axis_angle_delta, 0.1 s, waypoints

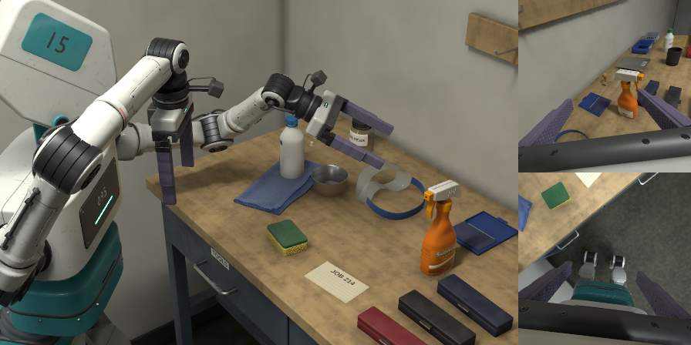R 304 25 1184, 0 0 -100, 0 -100 0, 128. L 693 284 1141, 90 -8 -42, -11 -99 -5, 128. Camera 692 -1199 1981, -16 84 -53, 99 17 -2

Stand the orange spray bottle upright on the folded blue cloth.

right position: 0.0 0.0 0.0; rotation: 0.78 0.63 0.05 0.1
left position: 5.0 -5.4 0.0; rotation: -0.05 -0.30 0.95 16.4
